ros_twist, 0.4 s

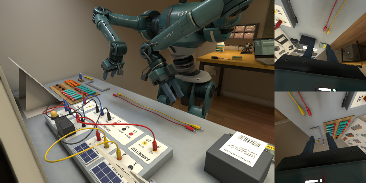R 405 -224 140, -1 -64 -77, 100 -2 0, 40. L 393 221 137, -1 62 -79, -100 -3 -1, 40. Base. Camera 860 531 397, -61 -69 -39, -73 68 -7

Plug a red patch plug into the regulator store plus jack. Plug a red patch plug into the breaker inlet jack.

right_twist: {linear: {x: -0.075, y: 0.013, z: -0.128}, angular: {x: -0.41, y: -0.02, z: 0.34}}
right_gripper: {position: 0.040}
left_twist: {linear: {x: -0.047, y: 0.077, z: -0.126}, angular: {x: 0.44, y: -0.02, z: -0.27}}
left_gripper: {position: 0.040}
cmd_vel: {linear: {x: 0.000, y: 0.000}, angular: {z: 0.000}}
